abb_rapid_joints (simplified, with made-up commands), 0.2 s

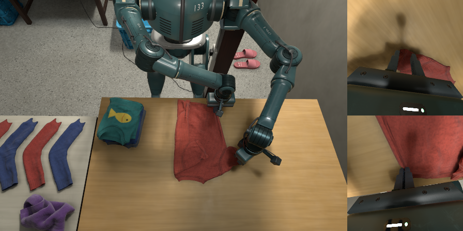R joints 95 -18 -111 69 -76 70 -96, 384 170 22, -1 2 -100, 0 -100 -2, 3. L joints 90 29 -98 58 -92 80 -113, 621 252 57, 10 7 -99, 60 -80 0, 30. Torso joints 330. Base. Camera 817 -41 859, -43 2 -90, 0 100 2
T_ROB_R: MoveAbsJ [95.2,-18.1,-110.9,69.4,-76.3,70.1,-95.6], v10, fine, tool0;
T_ROB_R: g_MoveTo 2.9;
T_ROB_L: MoveAbsJ [89.7,29.3,-98.4,58.3,-92.0,79.8,-113.4], v10, fine, tool0;
T_ROB_L: g_MoveTo 30.2;
Set_torso [329.7];
Set_base [0.0,0.0,0.0];

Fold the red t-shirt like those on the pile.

T_ROB_R: g_MoveTo 3.0;
T_ROB_L: MoveAbsJ [89.5,28.8,-96.9,54.8,-89.0,82.1,-110.9], v80, fine, tool0;
Set_base [-0.1,-0.2,0.0];
